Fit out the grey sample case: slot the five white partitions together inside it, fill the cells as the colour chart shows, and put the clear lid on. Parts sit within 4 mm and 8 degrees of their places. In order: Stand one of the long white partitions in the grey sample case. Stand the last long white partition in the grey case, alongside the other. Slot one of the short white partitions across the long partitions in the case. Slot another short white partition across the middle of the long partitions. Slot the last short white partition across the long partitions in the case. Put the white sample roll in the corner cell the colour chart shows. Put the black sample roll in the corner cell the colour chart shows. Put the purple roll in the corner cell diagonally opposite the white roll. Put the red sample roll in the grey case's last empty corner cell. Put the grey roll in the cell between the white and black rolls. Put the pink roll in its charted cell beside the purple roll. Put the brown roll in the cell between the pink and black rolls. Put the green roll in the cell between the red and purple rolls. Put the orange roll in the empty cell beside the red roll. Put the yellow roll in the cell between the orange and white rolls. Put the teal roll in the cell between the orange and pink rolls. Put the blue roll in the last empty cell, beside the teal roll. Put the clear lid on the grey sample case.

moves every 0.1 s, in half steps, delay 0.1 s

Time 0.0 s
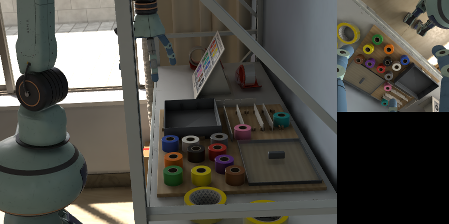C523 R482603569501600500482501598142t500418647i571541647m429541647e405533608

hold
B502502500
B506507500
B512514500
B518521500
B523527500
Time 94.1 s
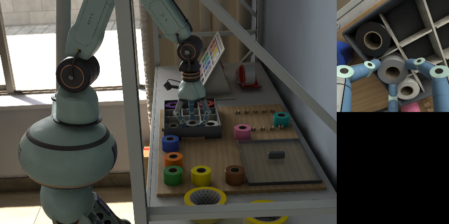C523 R512670625500600500586500550049t500467646i528516646m472516646e457541638

R500500500
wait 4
Rt500511497i486492495m514491495
Rt500505499i493496498m507496498
Rt500499500i501500500m499500500
Rt500498500i502501500m498502500
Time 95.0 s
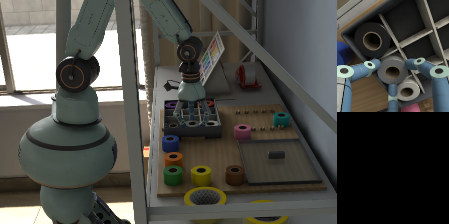C523 R512670625501600500586500550049t500467646i528516646m472516646e458541638

Rt500496500i503502500m496502500
Rm497502500
Rt500498500
Ri501501500
Rm499501500
R500486500
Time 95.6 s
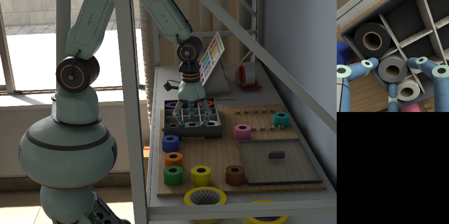C523 R512670625501600500586500550058t500463646i532518646m468518646e458541638

R500464500
R521458495500496500500
R549466489500492500500i501501500m499500500
R571480485500488500500t500499500
R586492482500484500500
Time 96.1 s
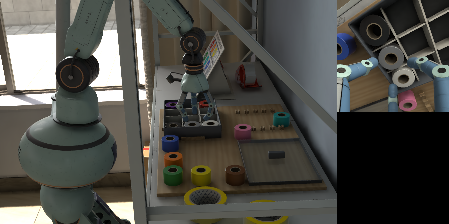C523 R517663624501600500585500553059t500462646i532519646m468519646e455540638

R591500482500482500500
R593502482500480500500
R591500482501482498500
R589500481501482498500
R573508486499486497500
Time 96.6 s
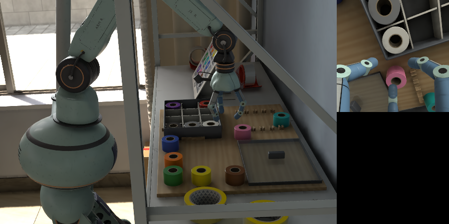C523 R541662619500600500575500566061t500462646i533519646m467519646e472549634

R550516490499490497500
R525512495
R508506497
hold
R499500502500500500500
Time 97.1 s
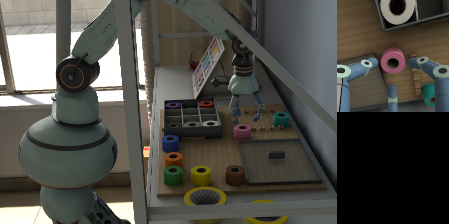C523 R553664616501600500570500572061t500462646i533519646m467519646e480556632

hold
R500500500
R500512500
R500530500
R500538500
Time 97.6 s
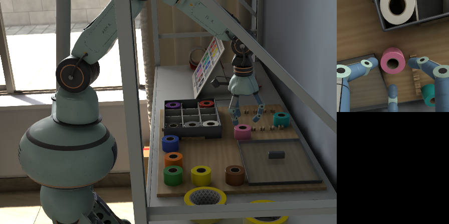C523 R553665617501600500570500572061t500462646i533519646m467519646e481556632

R500536500
R499524502
hold
hold
Rt500502500i499499500m502499500
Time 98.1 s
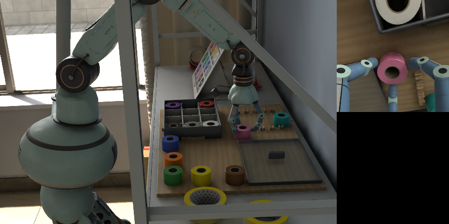C523 R553672617501600500570500572061t500462646i533519646m467519646e483559632

Rt500505500i496498500m504498500
hold
Rt500505500i496498500m504498500
Rt500499500i496498500m504498500
Rt500499500i496498500m499500500
Rt500502500i499499500m501499500
Rt500508498i493496498m508495498
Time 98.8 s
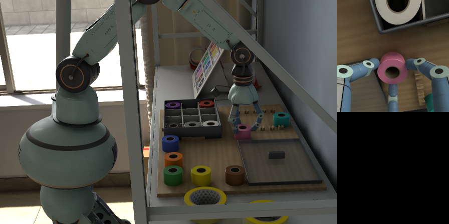C523 R553672617501600500570500572053t500465647i528517647m470517647e483559632

Rt500513496i487492495m515491495
Rt500515495i483490493m518490493
hold
R500482500t500513496
R500458500m516490494
R500440500i484491494
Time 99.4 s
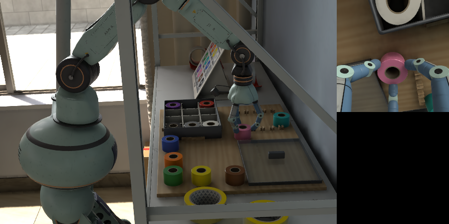C523 R553671617501600500570500572049t500467646i527516646m472517646e483559632

R497434501
R482438513500498500500
R457450529500494500500
R435468547500492500500
R421486555499490502500
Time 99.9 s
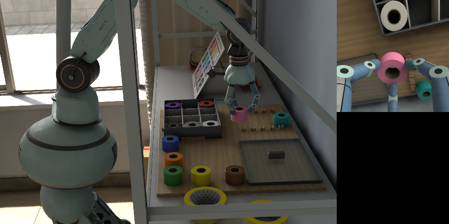C523 R548655620501600500568499573049t500467646i527516646m472517646e473550635

R415498559499488502500
R414500561501488503500
R414500561502490501500
R411500562502490501500
R411500562501488503500
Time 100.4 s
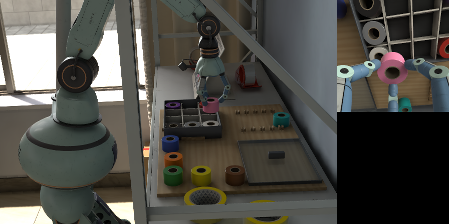C523 R526654636501600499561500580049t500467646i527516646m472517646e455540641

R414500561501488503500
R416500560502490501500
R416502560502490501500
R435516547501492503500
R461534527i484492494
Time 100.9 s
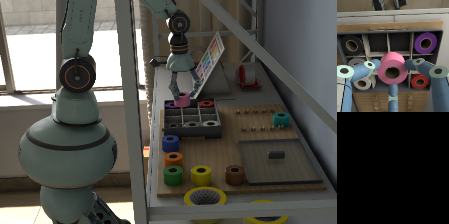C523 R502654652502600500552499585049t500467646i527516646m472517646e436535644

R485532512502498501500
R495514504
hold
hold
R500508500
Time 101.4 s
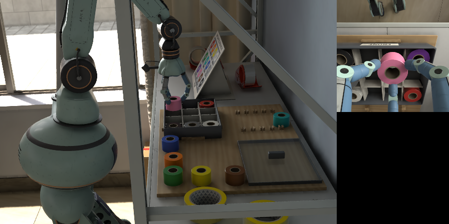C523 R497659656501600500550499586049t500467646i527516646m472517646e437535644

R500516500499500502500
R500518500
R497516501
R497518501
R498522499
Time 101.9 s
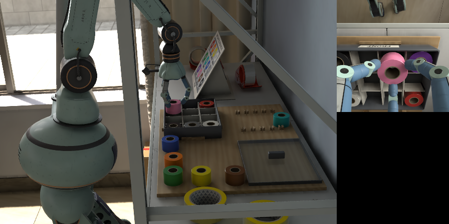C523 R496663656500600500550500586049t500467646i527516646m472517646e440535645

R501524498
R500524500
R500520500
R500516500
R500510500
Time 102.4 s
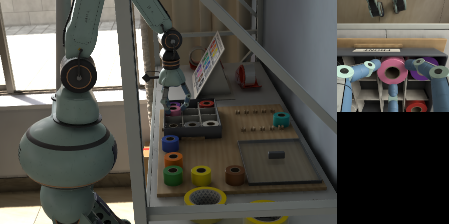C523 R496669656500600500550500587049t500467646i527516646m472517646e446537646

hold
hold
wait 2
Rt500509497i489495496m512493496
Rt500503499i497498499m504498499
Rt500499500i501501500m499501500
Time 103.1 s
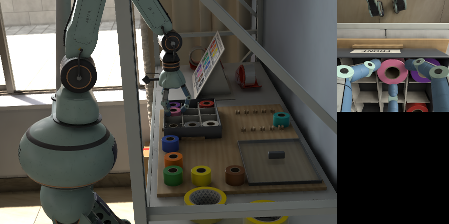C523 R496670656500600500550500586050t500467646i528516646m471517646e447537646

Rt500497500i503502500m497502500
Rt500496500i503502500m496502500
hold
Ri503501500
hold
R500494500t500499500
R500474500
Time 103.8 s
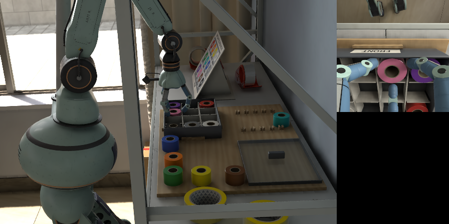C523 R496670656500600500550500586059t500462646i532519646m467519646e447537646

R503454495
R510450472
R522458446i501501500
R530476421
R536494406
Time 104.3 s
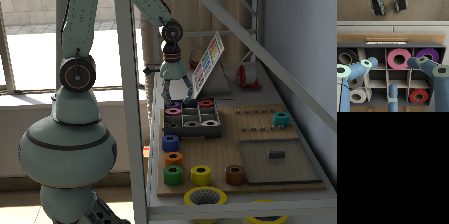C523 R499660650501600500550500586060t500462646i533519646m467519646e439535644

R540502399
R540500399
R538500398
R538502398
R541502397
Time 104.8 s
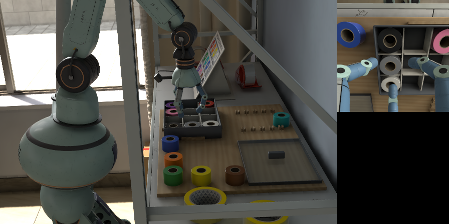C523 R509659623500600501550499587061t500462646i533520646m467519646e447537639

R540502399
R540502399
R540500399
R540500399
R539502396
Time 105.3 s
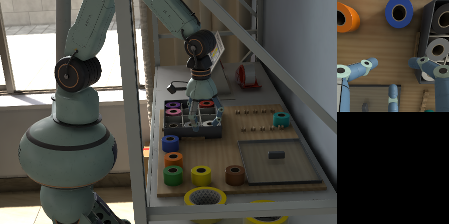C523 R519659596500600500550500587061t500462646i533520646m467519646e459543628

R539502396
R539502401
R539502401
R540502399
R540502399
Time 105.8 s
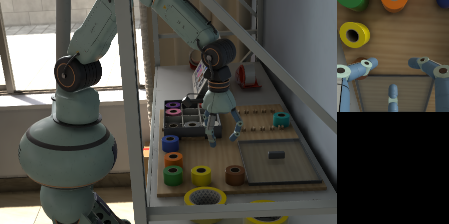C523 R530659568500600500550500587061t500462646i533520646m467519646e470553614

R535506408
R525520436
R514532465
R505522487
hold
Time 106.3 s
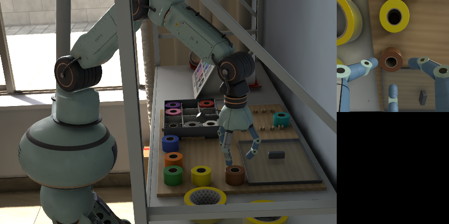C523 R538663548500600500550500587061t500462646i533520646m467519646e478566601

R500500500
hold
R500506500
R499520502
R499534502
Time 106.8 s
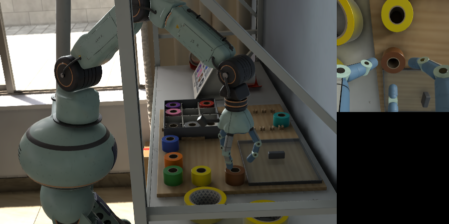C523 R538664547500600499550501587061t500462646i533520646m467519646e478566600

R499538502501500498500
R500532500
R500518500
hold
hold
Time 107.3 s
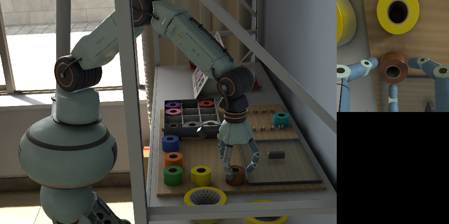C523 R538672548501600500550500587061t500462646i533520646m467519646e480569599

R500500500m501499500
Rt500504500i497498500m504497500
hold
Rt500504500i496498500m504498500
Rt500504500i497498500m504498500
Rt500501500i497498500m500500501
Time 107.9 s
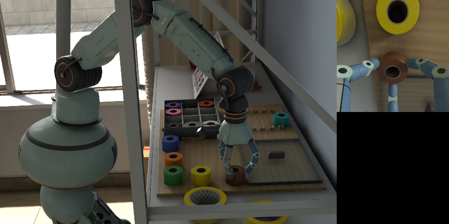C523 R538672548501600500550500587053t500465646i530518646m470517646e480569599

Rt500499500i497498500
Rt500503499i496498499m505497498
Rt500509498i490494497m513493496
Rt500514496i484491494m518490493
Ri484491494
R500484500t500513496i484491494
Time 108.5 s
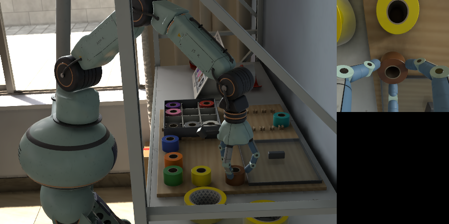C523 R538672548501600500550500587049t500467646i528516646m472516646e480569599

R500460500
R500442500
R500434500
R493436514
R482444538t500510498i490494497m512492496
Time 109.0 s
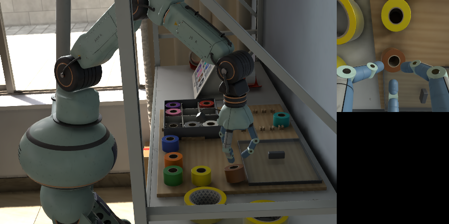C523 R537659548501600499550500586026t500477643i517510642m483510642e477565601

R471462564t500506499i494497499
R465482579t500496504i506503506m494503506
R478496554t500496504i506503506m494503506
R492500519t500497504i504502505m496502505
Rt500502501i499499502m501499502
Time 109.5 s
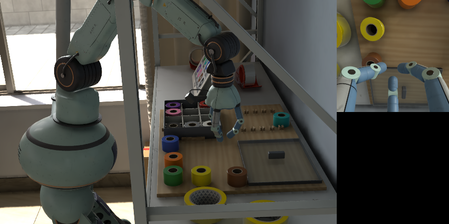C523 R531653563501600499550500587023t500478646i517509646m485509646e469553612

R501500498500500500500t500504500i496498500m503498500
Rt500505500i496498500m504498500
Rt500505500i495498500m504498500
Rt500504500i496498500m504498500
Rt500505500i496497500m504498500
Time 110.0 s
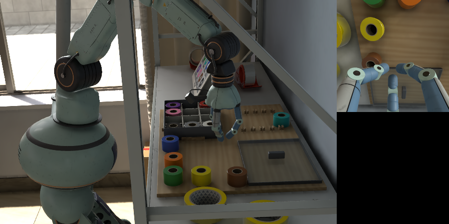C523 R531653562501600499550500587013t500484647i512507647m489507647e469553612

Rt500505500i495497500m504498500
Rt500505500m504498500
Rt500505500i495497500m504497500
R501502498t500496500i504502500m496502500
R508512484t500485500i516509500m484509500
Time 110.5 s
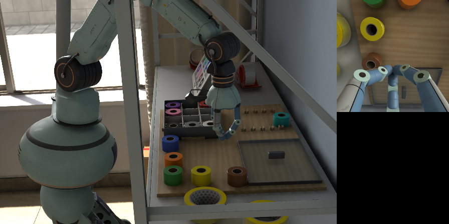C523 R531653562501600499550500587001t500491647i507504647m493504647e469553612

R516524465t500473500i522513499m477513499
R524536445t500477500i522513500m477513500
R530540434500500500500t500484500m485509500
R527540444i508505500
R519534460500500500500t500498500
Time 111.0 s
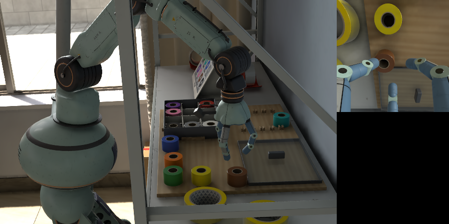C523 R537661550501600500550500587057t500463647i531518647m468518647e476562604

R509520478
hold
R501498498
hold
R500502500
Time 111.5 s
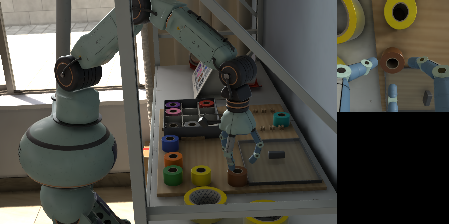C523 R539664546501600500550500587061t500462647i533519647m467519647e479567599

R500516500
R501532498
R501538498
R500534500
R499520502
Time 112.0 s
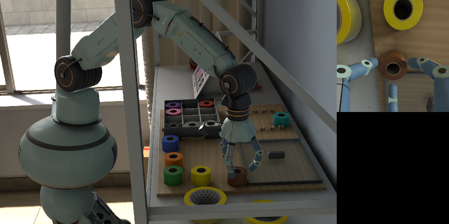C523 R539670546501600500550500587061t500462647i533519647m467519647e480570598

R499508502
hold
hold
Rt500506500i495497500m505497500
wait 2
Rt500501500i495497500m505497500
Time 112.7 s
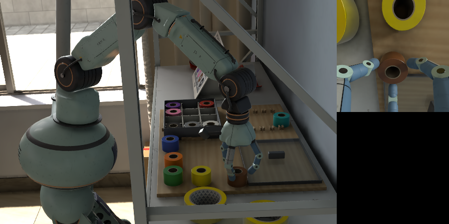C523 R539672546501600500550500587054t500466647i530518647m470517647e481571598

Rt500505498i494497498m506497498
Rt500510497i488493496m512493496
Rt500515495i483490493m517490493
hold
R500488500
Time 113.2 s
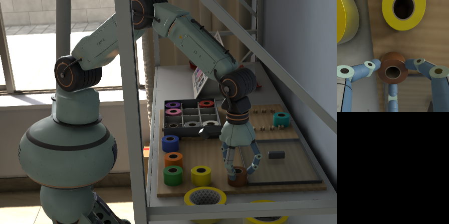C523 R539672546501600500550500587049t500468646i528516646m472516646e481571598

R500464500
R500444500
R500434500
R493436512
R484440535
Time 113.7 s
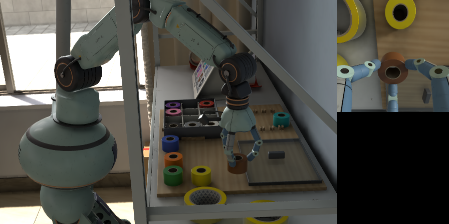C523 R539660546501600499550500586049t500468646i528516646m472516646e478567600

R472456562
R462478584
R458494596
R457500599
R455500598
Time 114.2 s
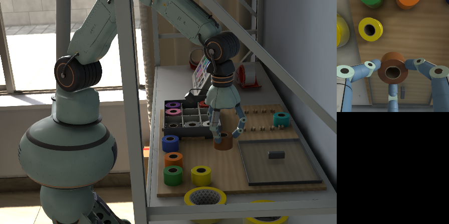C523 R530653566501600499550500586049t500468646i528516646m472516646e469553613

R455500598
R457498599
R456498601
R455500598
R455500598
